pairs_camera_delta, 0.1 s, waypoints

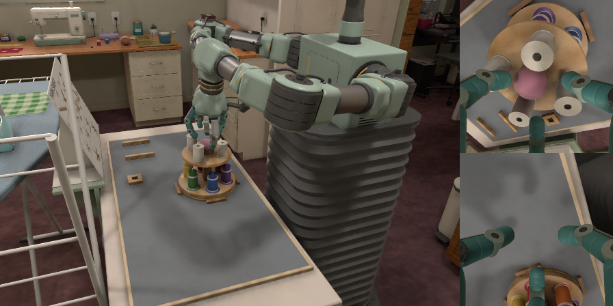R -72 -87 1260, -1 88 48, 83 28 -49, 51, tips 0 -33 146, 29 17 146, -29 17 147. L -60 -46 1036, -9 76 64, 32 63 -71, 58, tips 0 37 147, 32 -18 147, -32 -18 147. Base. Camera 638, 2 -88 -48

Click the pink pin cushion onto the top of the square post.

R: position x=+0 y=+1 z=+0 rotation rx=+0.2 ry=-0.1 rz=+0.2 grip=-1 thumb thumb_x=+0 thumb_y=+0 thumb_z=+0 index index_x=+0 index_y=+0 index_z=+0 middle middle_x=+0 middle_y=+0 middle_z=+0 | L: position x=+0 y=-1 z=+2 grip=-6 thumb thumb_x=+0 thumb_y=-4 thumb_z=+0 index index_x=-5 index_y=+2 index_z=+0 middle middle_x=+4 middle_y=+2 middle_z=+0 | base forward=+0 left=+1 turn_left=+0.0
